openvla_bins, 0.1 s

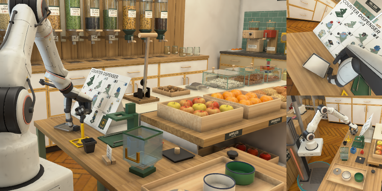R -328 127 1496, -2 97 23, 52 -18 83, 31, tips 22 30 177, 22 104 178, 9 62 106, -14 57 94, -30 56 85. Base. Camera 515, 1 -97 -23

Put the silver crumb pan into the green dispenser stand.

128 134 129 128 128 128 48 128 128 128 128 127 128 128 128 128 128 128 128 128 128 128 128 128 128
